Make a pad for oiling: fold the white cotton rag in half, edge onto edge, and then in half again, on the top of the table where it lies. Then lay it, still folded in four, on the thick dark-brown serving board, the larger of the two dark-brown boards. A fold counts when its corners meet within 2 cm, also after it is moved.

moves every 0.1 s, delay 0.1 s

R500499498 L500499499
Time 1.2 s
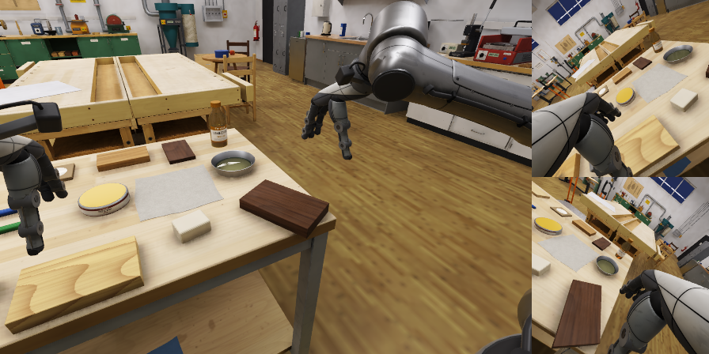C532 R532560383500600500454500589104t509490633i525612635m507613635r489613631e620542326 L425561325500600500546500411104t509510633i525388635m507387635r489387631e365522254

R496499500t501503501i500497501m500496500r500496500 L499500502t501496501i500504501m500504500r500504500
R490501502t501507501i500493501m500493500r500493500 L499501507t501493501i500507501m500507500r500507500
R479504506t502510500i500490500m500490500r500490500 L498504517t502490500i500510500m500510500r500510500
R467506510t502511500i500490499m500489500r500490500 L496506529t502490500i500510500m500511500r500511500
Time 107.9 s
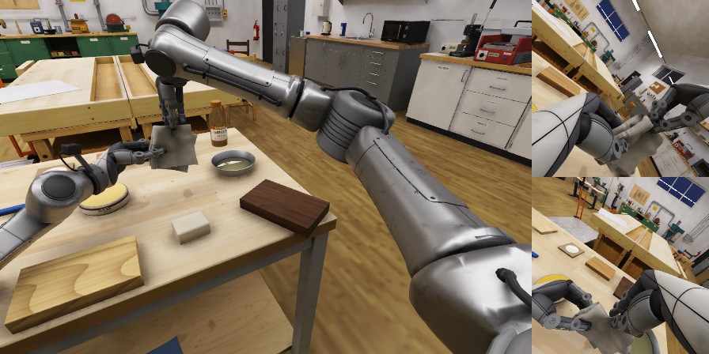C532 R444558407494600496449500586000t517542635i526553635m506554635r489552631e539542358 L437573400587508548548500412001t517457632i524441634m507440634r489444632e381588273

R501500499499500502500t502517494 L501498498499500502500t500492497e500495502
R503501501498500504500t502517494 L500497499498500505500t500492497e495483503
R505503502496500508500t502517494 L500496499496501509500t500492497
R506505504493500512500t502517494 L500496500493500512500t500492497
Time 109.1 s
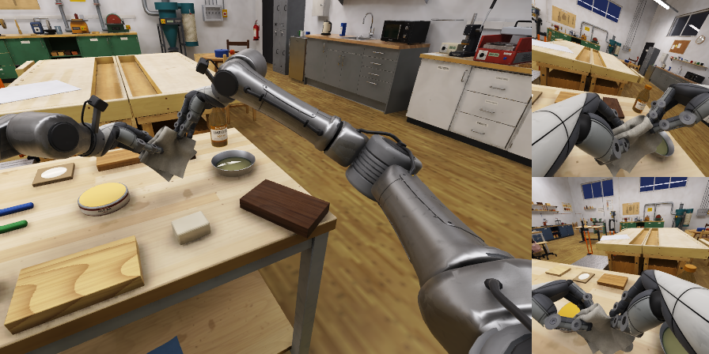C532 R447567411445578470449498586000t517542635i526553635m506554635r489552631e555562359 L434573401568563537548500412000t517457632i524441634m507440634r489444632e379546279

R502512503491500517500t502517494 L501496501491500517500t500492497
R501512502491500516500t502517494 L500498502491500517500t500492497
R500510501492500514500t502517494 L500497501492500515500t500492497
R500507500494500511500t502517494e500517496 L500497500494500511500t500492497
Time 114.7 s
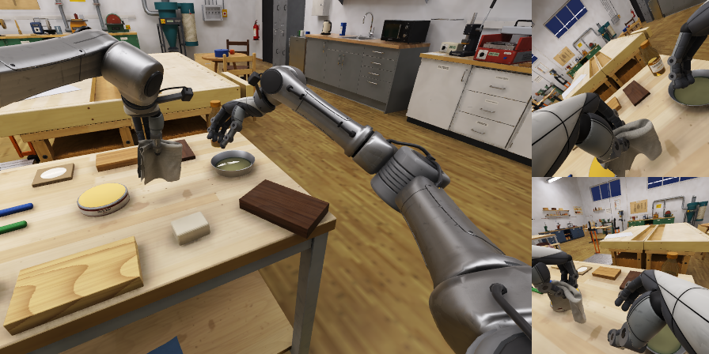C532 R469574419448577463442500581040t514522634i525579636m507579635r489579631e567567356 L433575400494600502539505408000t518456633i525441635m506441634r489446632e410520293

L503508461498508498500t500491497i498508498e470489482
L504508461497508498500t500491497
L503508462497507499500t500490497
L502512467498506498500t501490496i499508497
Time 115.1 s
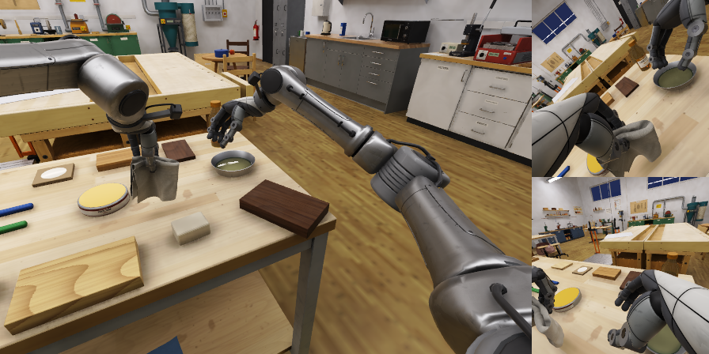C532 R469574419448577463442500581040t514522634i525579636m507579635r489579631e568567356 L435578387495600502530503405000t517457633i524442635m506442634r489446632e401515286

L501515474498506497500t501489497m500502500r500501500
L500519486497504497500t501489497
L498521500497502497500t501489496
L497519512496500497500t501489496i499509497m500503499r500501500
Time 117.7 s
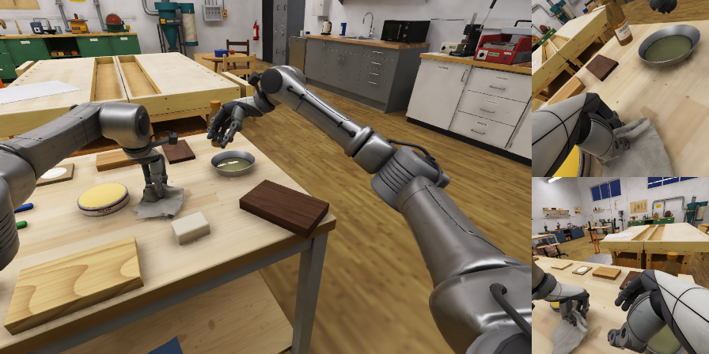C532 R469574419448577463442500581040t514522634i525579636m507579635r489579631e568567356 L430606401505597478521478405000t517457634i525442636m507443635r489448632e419547302

Lt501487495
Lt501487495
Lt501487496
Lt501487496
Lt501490496i499507497m500501499r500497500
L500499497501500501500t499503499i500495499m500491500r500487501
L500499498502500501500t497516500i500484500m500485500r500477500
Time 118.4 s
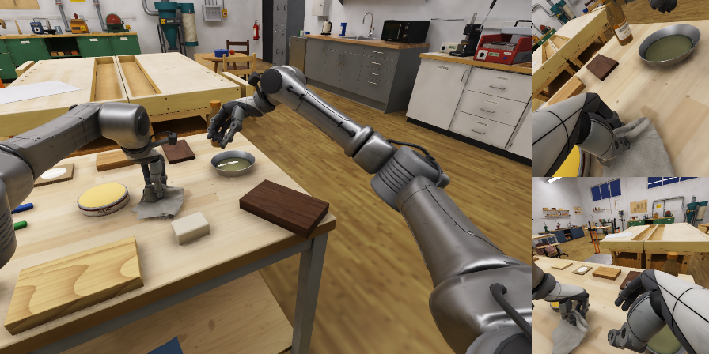C532 R469574419448577463442500581040t514522634i525579636m507579635r489579631e568567356 L430606401505598478521478405000t517457634i525442636m507442635r489447632e419547302

Lt497519501i500481500m500484501
L499498499502500500500t497517501i500484500m500487501r500490499
L499499499502500500500t499508500i500493499r500494499
L499499501505500501500i500498500r500496500
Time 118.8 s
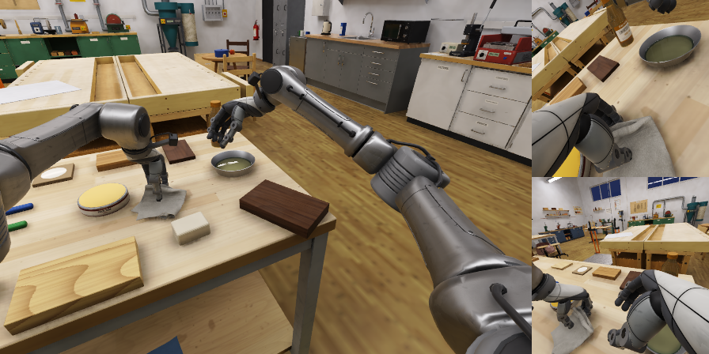C532 R469574419448577463442500581040t514522634i525579636m507579635r489579631e568567356 L429606402504598481521481404035t514475634i525423635m507424636r489426631e417546301

L498498504508500502500
L497496508511500502500
L497496511514499503500
L497497513514500503500
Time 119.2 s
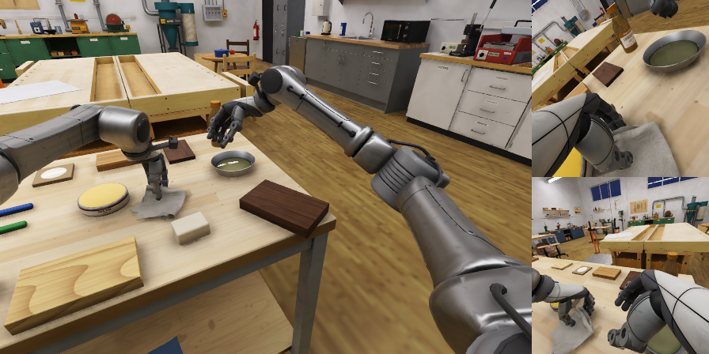C532 R469574419448577463442500581040t514522634i525579636m507579635r489579631e568567356 L429605406501600494522494403038t514477634i525422635m507422636r489422632e412544299

L497497513512500502500
L496498513511500502500
L496497514511500502500
L497490511509500502500
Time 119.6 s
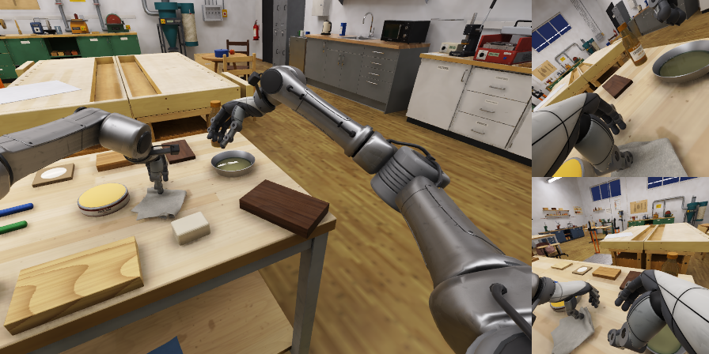C532 R469574419448577463442500581040t514522634i525579636m507579635r489579631e568567356 L427605413497599512522512403038t514477634i525422635m507422636r489422632e412544299

L498479506506500502500
L499475502504500501500
L499479500
L499486499501500500500
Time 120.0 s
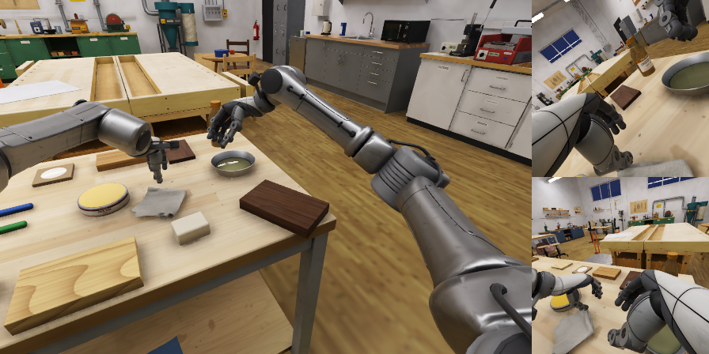C532 R469574419448577463442500581040t514522634i525579636m507579635r489579631e568567356 L426597417496598520522520404038t514477634i525422635m507422636r489422632e412541299

L499494499501500500500
hold
hold
hold
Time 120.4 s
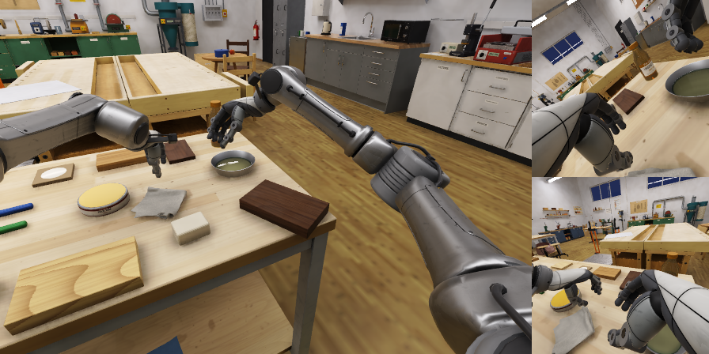C532 R469574419448577463442500581040t514522634i525579636m507579635r489579631e568567356 L426595418496598520522521405038t514477634i525422635m507422636r489422632e412540299

Lt501496500i501495500m500499500
Lt504478499i501479500m500485503r500493501
Lt509451491i503447488m499457502r498469501
Lt514431474i503437476m498428485r496447493
Lt513440468i502449472m498432474r493437477
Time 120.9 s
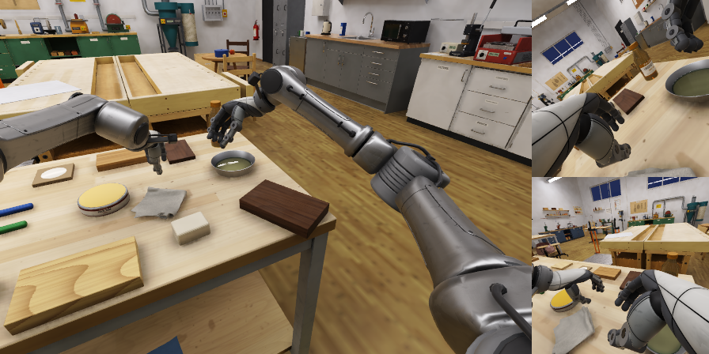C532 R469574419448577463442500581040t514522634i525579636m507579635r489579631e568567356 L426595418496598520522521405039t520445631i527385632m507393640r488402634e412540299

Lt508466477m499462479r494454474
Lt503489491r497484489
Lt501497497i501500500m500498497r499496497
Lt500502500i502508508m500529517r500512509
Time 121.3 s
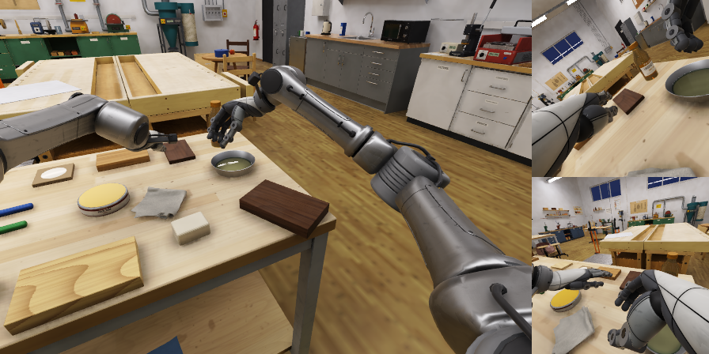C532 R469574419448577463442500581040t514522634i525579636m507579635r489579631e568567356 L426595418496598520522521405039t529399605i528347607m505341617r482350612e412540299

Lt499506499i502522518m500588512r503559519
Lt498512499i502526519m501612470r507602490
Lt498514498m501582439r507593447
Lt498511500i501511506r505548434
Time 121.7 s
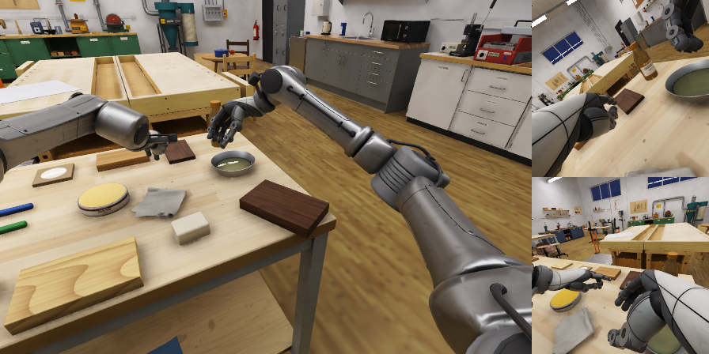C532 R469574419448577463442500581040t514522634i525579636m507579635r489579631e568567356 L426595418496598520522521405000t529406603i531371626m505446612r486435621e412540299

Lt499506499i500508504
hold
Lr500500497
Rt501504500i501506500m500501500 Li500501500
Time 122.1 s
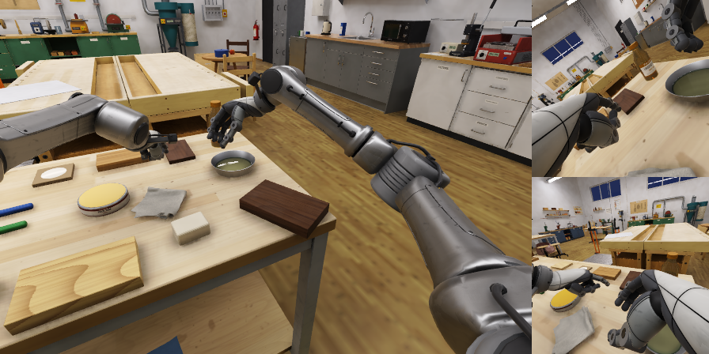C532 R469574419448577463442500581040t514522634i525579636m507579635r489579631e568567356 L426595418496598520522521405000t527414601i531381631m506457576r489459564e412540299

Rt504525499i501521500m500515503r500507501 Lt500501501
Rt510554488i503553488m500541502r499521502 Lm500500497
Rt514570472i503562475m499566489r495555491
Rt513559467i502547475m498563478r493566475
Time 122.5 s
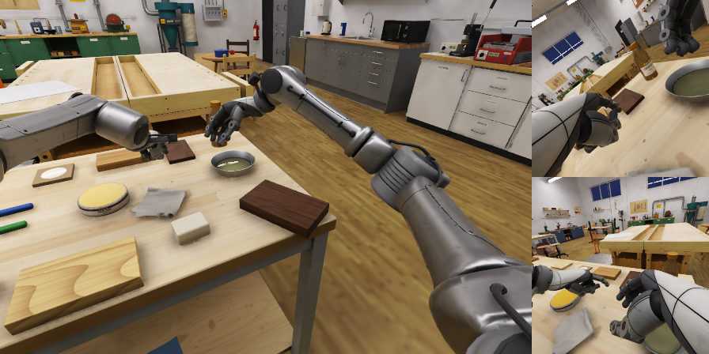C532 R469574419448577463442500581037t520558630i527616632m507607639r488594634e568567356 L426595418496598520522521405000t527414602i531381631m506457575r489459564e412540299

Rt508534476r494545479
Rt502508494i500510491r497519487 Lm500500497
Rt500501499i501504496m499506494r499507493
Rt499497501i502493506m500472516r500491507
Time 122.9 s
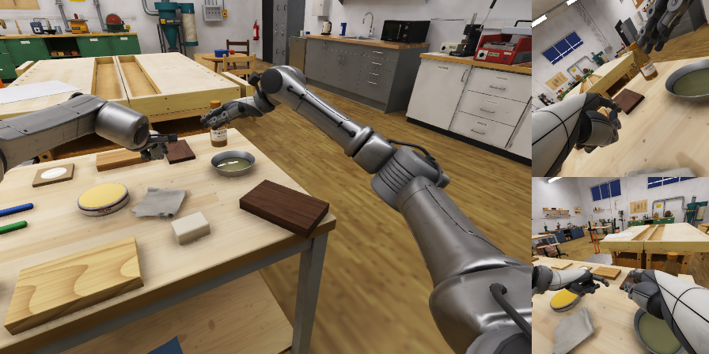C532 R469574419448577463442500581036t530602604i528651610m505658618r482650612e568567356 L426595418496598520522521405000t527414602i531381631m505457574r489459564e412540299

Rt499494500i502481516m500412512r503438520 Lm500500497
Rt498489499i503476518m501387470r507394491
Rt498489498i501476515m501418439r507405447
Rt498490501r505452434 Lm501500498
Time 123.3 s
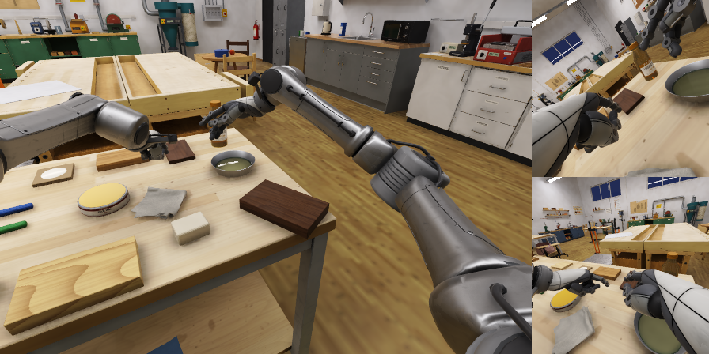C532 R469574419448577463442500581000t529594603i531632625m505554612r486564620e568567356 L426595418496598520522521405000t527415602i531381631m505456572r489459564e412540299

Rt499494499i499491504 Lm501500498
Rt500497499 Lm500500498
Rt500498499r500501497 Lm500500498
R497501497501498499500t500498501m500500497 L499499493
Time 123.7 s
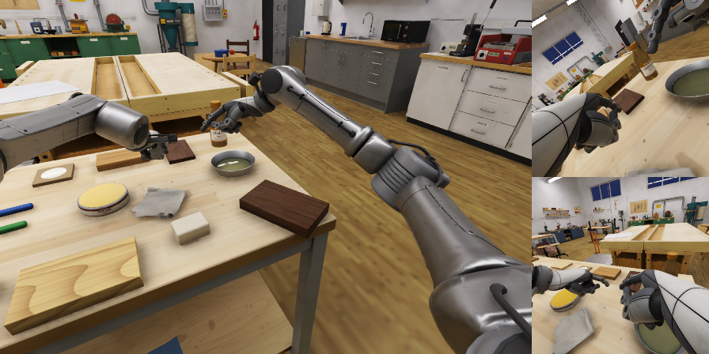C532 R469574419448577463442500581000t528587601i531619631m505542576r490540564e568567356 L426595418496598520522521405000t527415602i531381631m506456571r489459564e412540299

R492504494503496497500 L497500487499501499500
R484508489505494494500 L493501479497503498500m500500498
R477512484508491492500t500499500m501500497 L489503470496504497500
R473515481510489491500 L487504464496505496500
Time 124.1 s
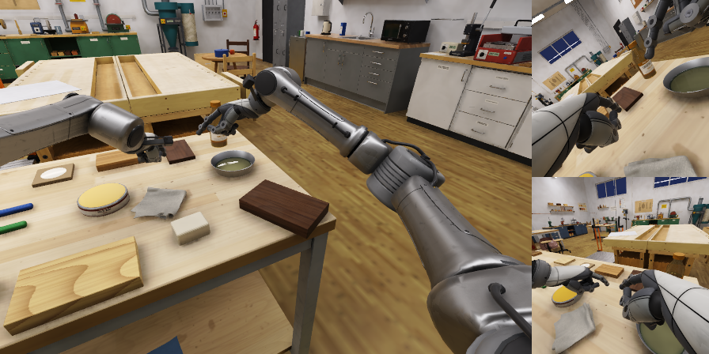C532 R464578416455582463436499577000t527586602i531619631m505542574r489541563e563567357 L424596412498598518519518404000t527415602i531381631m505456571r489459564e402537294

R473516481510489490500 L487505462496505496500
R472517481510489490500m500500497 L488505462495505496500
R472518481511489490500 L488504462494506496500
R473519481511490491500 L488504463495506495500
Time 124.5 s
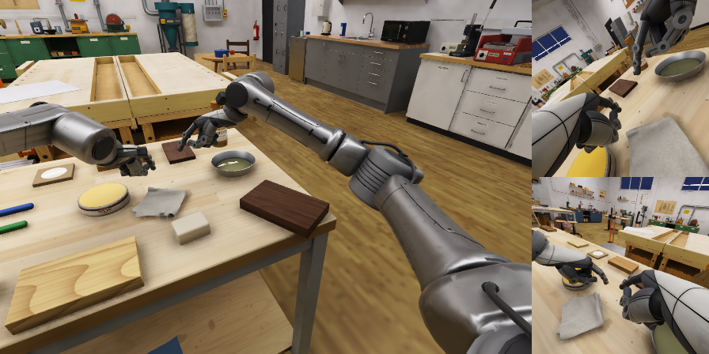C532 R454586409473592470424499565000t527586601i531619631m505542573r489541563e554568358 L419598396504599512513512402000t527415602i531381631m505456570r489460564e387535284

R473520480510490492500e478502500 L487505462495505495500
R475520481509491493500m501500497 L487505462495505496500
R477519483509493494500 L488505463495506496500
R482516486507495496500 L490503469495505496500
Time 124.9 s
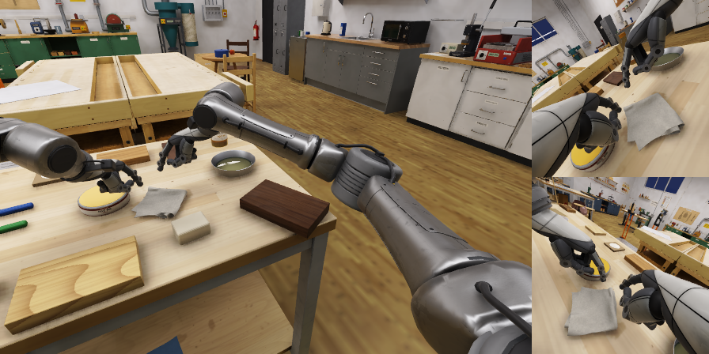C532 R444594403487597480416500554000t527586601i531619631m505543572r489541563e548568358 L415600382510599506507506400000t527415602i531381631m505456570r489460564e377535275

R487512489505496497500m500500498 L493502478496503497500e488505487
R493506493503497498500 L497501487
L500500494499501500500
hold
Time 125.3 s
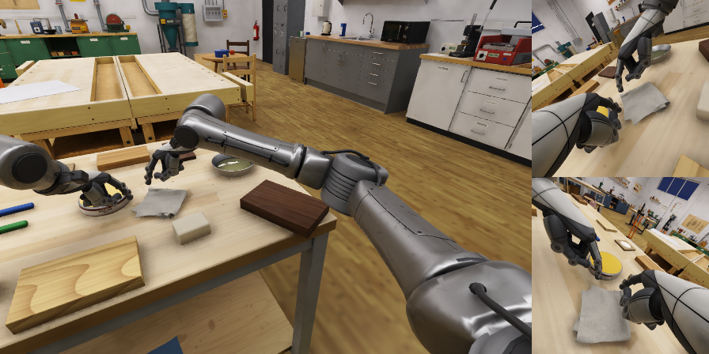C532 R438600399493599488413500549000t527586601i531619631m506543571r489541563e543570358 L412602373514599501502501400000t527415602i531381631m505456570r489460564e371536268

hold
Rm500500498
L500499499
L500499500
R501500499m501501498 L500499501
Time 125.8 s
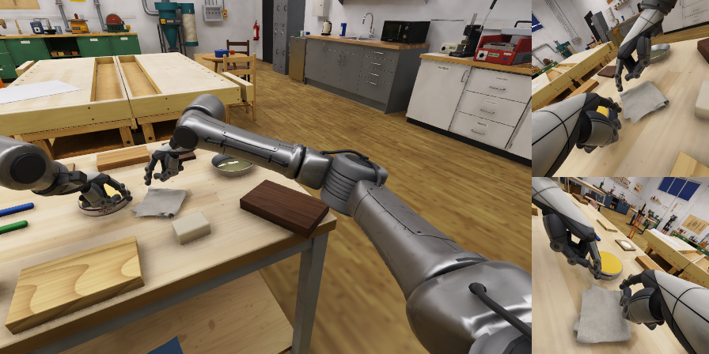C532 R438600399493599488413500549000t527586602i531619631m505543571r489541563e543570358 L411602372514599500501500400000t527415602i531381631m505456570r489460564e371536268

hold
R501499500
Rm500500499 L501499499
hold
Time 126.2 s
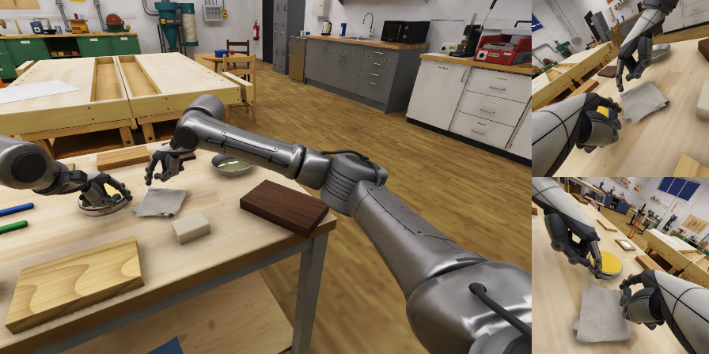C532 R439600399493599488413500549000t527586601i531619631m506544570r489541563e543570358 L411602373514599500501500400000t527415602i531381631m505456570r489460564e371537268

L501500499
R501502498 L500504499
R501504498 L500509499
R500507499 L501513499
R500508498 L501514498
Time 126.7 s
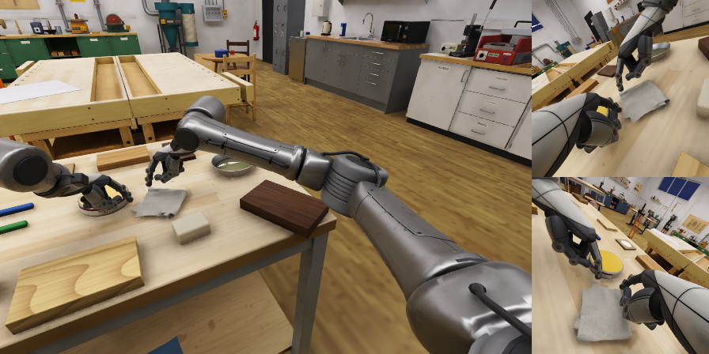C532 R439601399493599488413500549000t527586602i531619631m506544570r489541563e543571358 L411604373514599501501500400000t527415602i531381631m505456570r489460564e371538268

R500509498 L501512498
R500508498 L501508499
R501509498 L501505499
R501509498 L501504499
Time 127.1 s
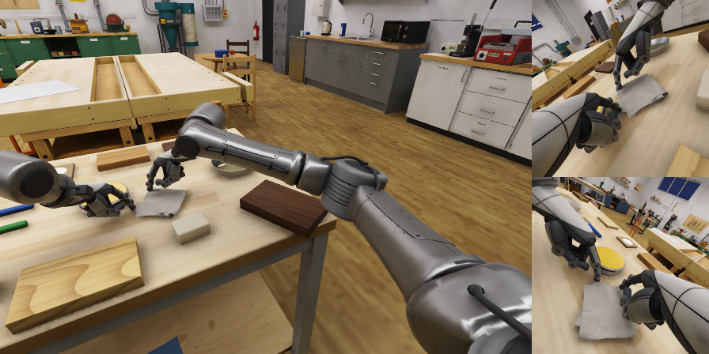C532 R439605399493599488413500549000t527586601i531619631m506544570r489541563e544573357 L411609373514599500501500400000t527415602i531381631m505456570r489460564e371541269

R500507498
R500504499
R501502501
R501500504 Li500501500
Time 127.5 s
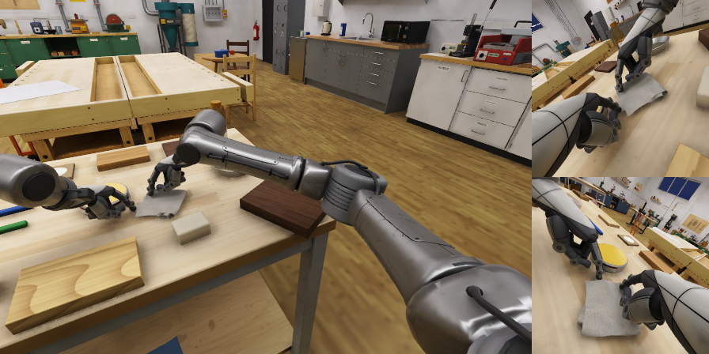C532 R439609399493599488413500549000t527586602i531619631m506544570r489541563e544575357 L412611373514599501501501400000t527415602i531381631m505456570r489460564e371541269

R500499505
R500499504
R501499504
R501498504
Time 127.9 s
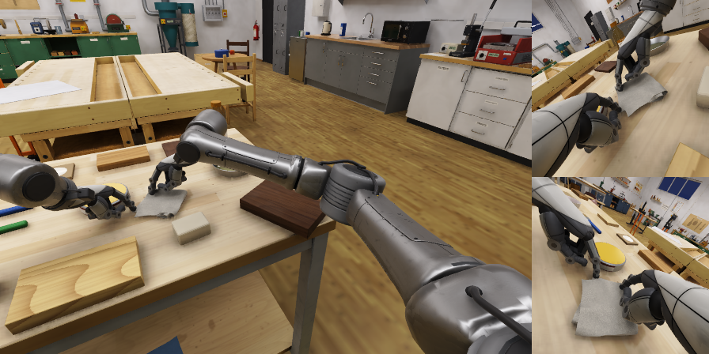C532 R439609401493599488413500549000t527586601i531619631m506544570r489541563e543575357 L411611373514599501501501400000t527415602i531381631m505456570r489460564e371541269

Li499501501
hold
hold
Li500502501
L500501499
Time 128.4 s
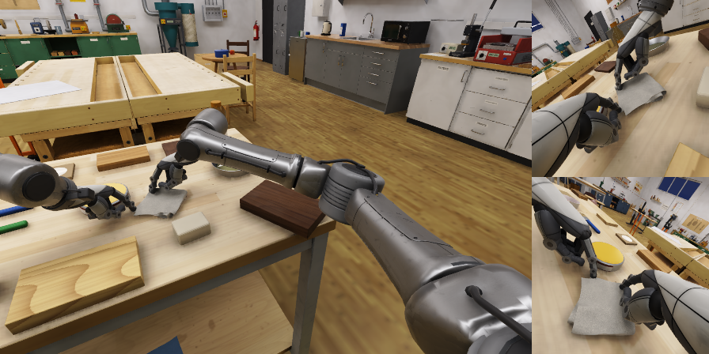C532 R439609402493599488413500549000t527586602i531619631m506544570r489541563e542575357 L411611373514599501501501400000t527415602i531381631m505456570r489460564e371541269

R500500500
R500500501
R501500503
R501499504
R501499504 Li499502500
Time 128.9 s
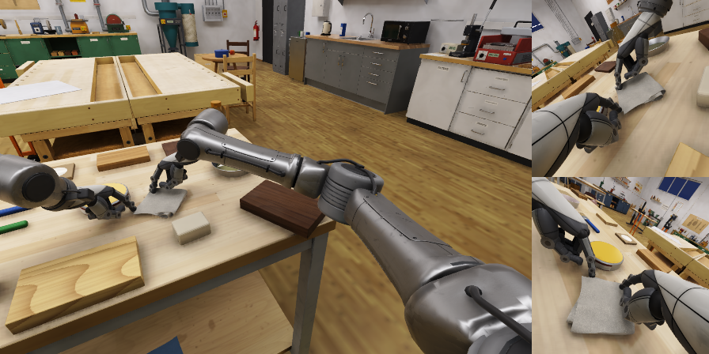C532 R439609403493599488413500548000t527586602i531619631m506544570r489541563e542575357 L411611373514599501501501400000t527415602i532381631m505456570r489460564e371541269

R500499504
R500500504i500499501
R501499503i500499500 Li499502501
R501499503
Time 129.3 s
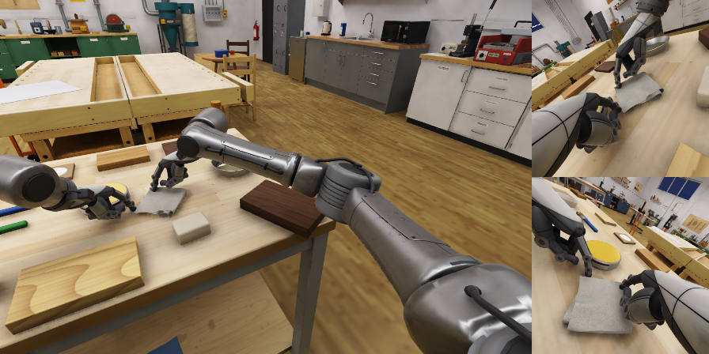C532 R439609405493599488413500548000t527586602i531618631m506544570r489541563e541574357 L411611373514599501501501400000t527415602i531381631m505456570r489460564e371541269

hold
Ri500501500
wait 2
R501500501
R501500503
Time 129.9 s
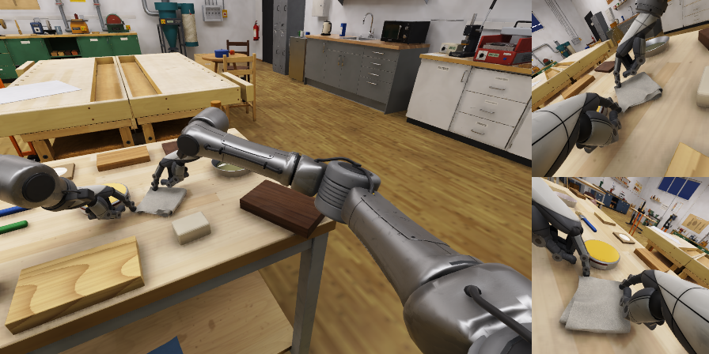C532 R439609406493599488413500549000t527586602i531619631m506544570r489541563e540574357 L411611373514599501501501400000t527415602i531381631m505456570r489460564e371541269

R500500504
R500500504
R500500504 Li499503501
R501500504
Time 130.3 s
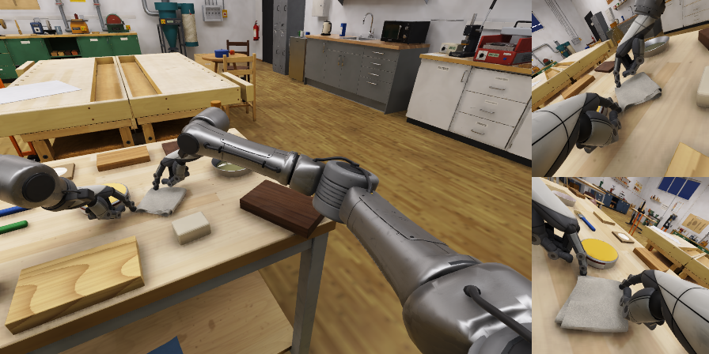C532 R439609408493599488413500549000t527586602i531619631m506544570r489541563e539574357 L411611373514599501501501400000t527415602i531381631m505456570r489460564e371541269

R501500503
R501500501
R500500501
R501500501
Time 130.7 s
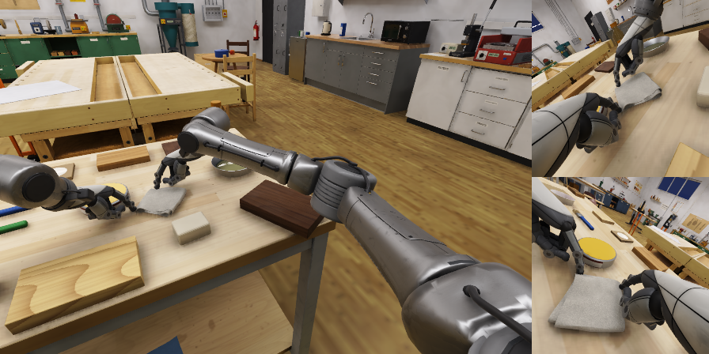C532 R439610409493599488413500549000t527586601i531619631m506544570r489541563e538574357 L411611373514599501501501400000t527415602i531381631m505456570r489460564e371541269

hold
hold
R500499499
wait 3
R501495499
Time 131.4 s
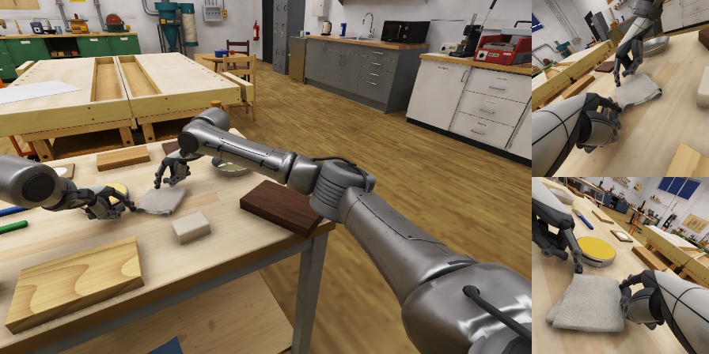C532 R439610410493599488413500549000t527586601i531619631m506544570r489541563e538574357 L411611373514599501501501400000t527415602i531381631m505456570r489460564e371541269

R500490500 Li499502502
R500487497
R499488493
R499495491 Li499502500
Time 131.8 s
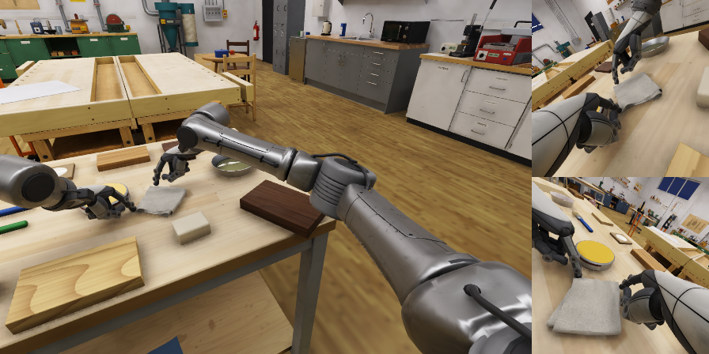C532 R439606409493599488413500549000t527586601i531619631m506544570r489541563e538572357 L411611373514599501501501400000t527415602i531382632m505456570r489460564e371541269

R498503491 Li499500500
R499509494 Li499501500
R500510497 Li499502500
R500509498
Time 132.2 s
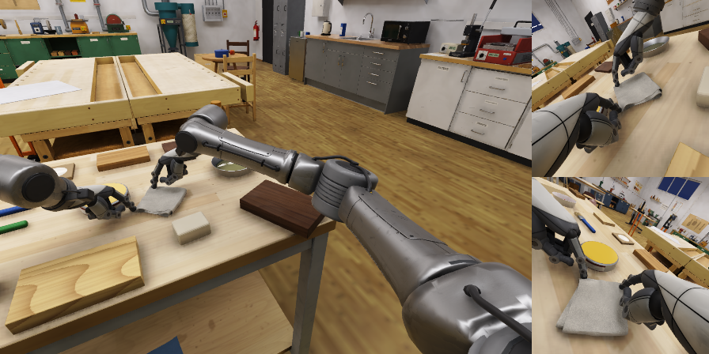C532 R438608407493599488413500549000t527586601i531619631m506544570r489541563e539573357 L411611373514599501501501400000t527415602i531381632m505456570r489460564e371541269

R500507499
hold
R501502499
R501502499
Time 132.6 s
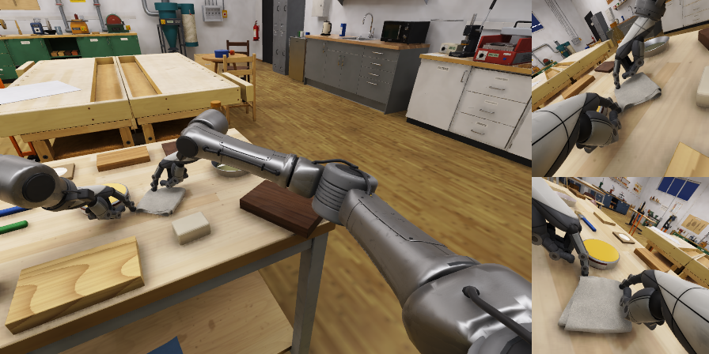C532 R438610407492599488413499549000t527586601i531620631m506544570r489541563e539575357 L411611373514599501501501400000t527415602i531381631m505456570r489460564e371541269

Ri499499501
Ri499498501
R501500499 L500499499
R501498499 L500497499
R501497499 L499493497
R501495499 L498489494i500502501
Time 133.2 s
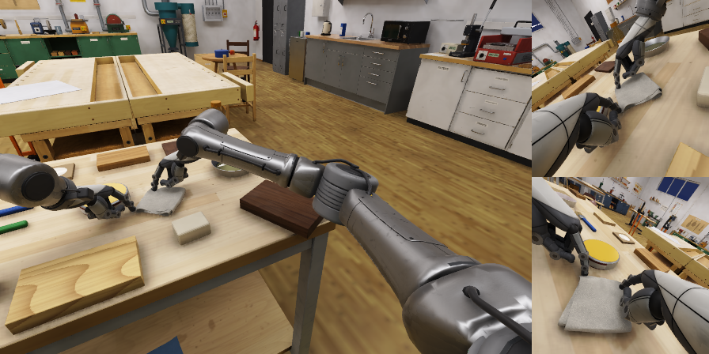C532 R438610407493599488413499549000t527586601i531619631m506544570r489541563e539575357 L411610373514599501501501400000t527415602i530382631m505456570r489460564e371541269

R502490499i500498500e497490502 L497485491i501500500
R504484500i500499500e499489502 L497481489i501498500
R505478501i500501500 L498479487
R506476502 L497478487
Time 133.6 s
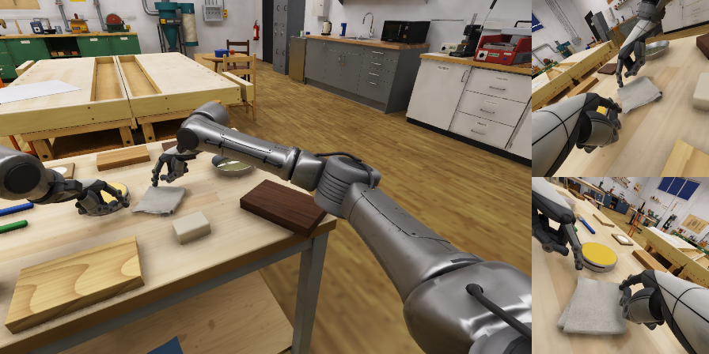C532 R439605407493599488413500549000t527586602i531617631m506544570r489541563e540571357 L410603369514599501501501400000t527415602i531382631m505456570r489460564e369537266

R505478502i500501500 L498483489
R504484500 L499488493
R502492499 L500494497
R501497499
